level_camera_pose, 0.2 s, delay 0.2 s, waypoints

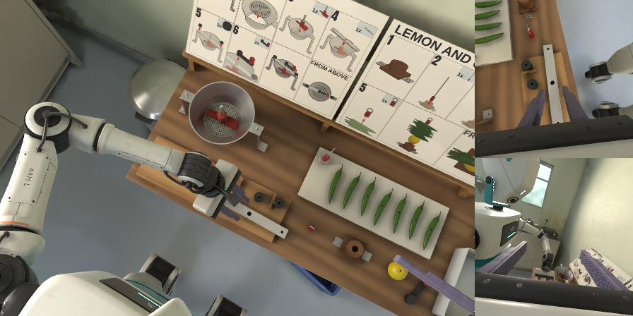R 204 650 -66, -81 7 59, 57 -16 81, 128. L 9 1118 122, 37 91 -21, -49 -1 -87, 42. Base. Camera 1915, 0 97 22, 100 0 0
R551663233419507559557484581128 L502779281537591479451499413042 B500500500

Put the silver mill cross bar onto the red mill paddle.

R551662233 L503782281537591479451500413042
